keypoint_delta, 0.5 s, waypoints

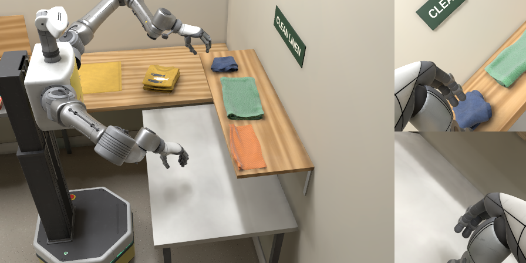R -101 1302 1328, 5 100 3, 91 -5 40, 44, tips 14 20 134, 24 81 136, 7 81 135, -11 81 132. L 18 988 1757, 36 93 5, -93 35 11, 44, tips 14 -20 134, 25 -81 135, 6 -81 135, -11 -81 131. Base. Camera 2194, 0 64 76, 100 0 0

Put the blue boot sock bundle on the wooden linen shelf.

R500500500496500498505500502t500499500i500500500r500500500 L428479495473503486486511508t500500500i500500500m500499500 B500500500
